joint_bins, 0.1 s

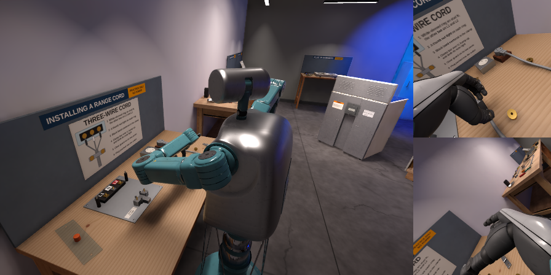R joints 20 117 -102 126 91 87 84, 260 -497 232, 86 51 4, 51 -86 -4, 72, tips 15 -12 123, 15 105 124, 6 44 75. L joints 73 1 -87 102 30 -92 102, 423 -118 109, 1 -23 -97, -100 -3 0, 34, tips 15 -22 124, 24 -72 125, 7 -71 125. Torso joints 344. Base. Camera -133 673 723, 39 -80 -45, -89 -45 4

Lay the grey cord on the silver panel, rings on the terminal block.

128 128 128 128 128 128 128 191 128 128 128 128 128 128 128 128 128 126 114 123 109 128 123 125 92 128 128 128 128 128 128 128 128 128 128 128 128 128
